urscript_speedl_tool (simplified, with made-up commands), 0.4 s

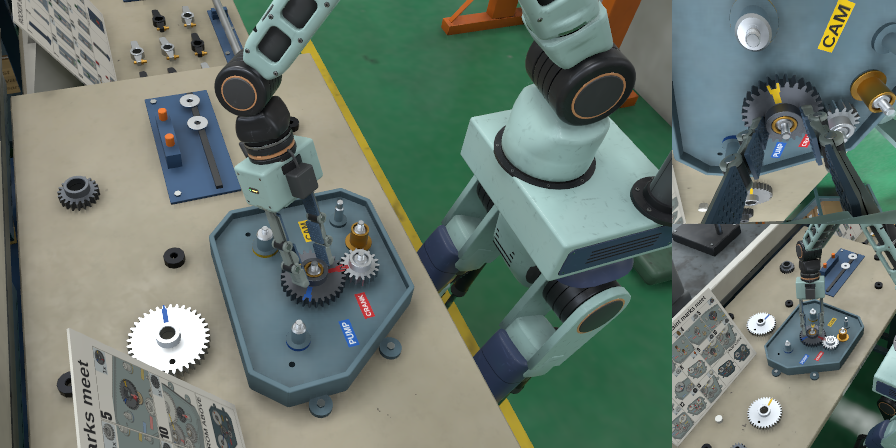R 15 751 577, 31 92 -26, 64 0 77, 41. Base. Camera 828, 5 75 65, 100 -7 0

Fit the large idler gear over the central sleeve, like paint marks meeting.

speedl(in_tool([0.000, 0.000, 0.003, 0.00, 0.00, 0.00]), a=5)
rq_move(160)
set_base([0.000, 0.000, 0.000])
